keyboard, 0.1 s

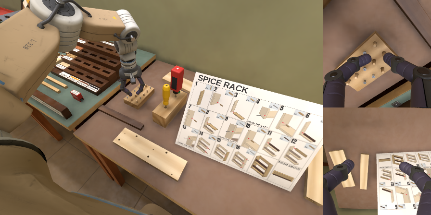R 380 254 52, 0 100 0, -86 0 52, 70, tips 0 -44 146, 0 43 147. L -129 495 537, 0 100 0, -95 0 -33, 18, tips 0 18 146, 0 -17 147. Base. Camera 588, 0 74 67, 100 0 0

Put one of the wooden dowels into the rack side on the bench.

-
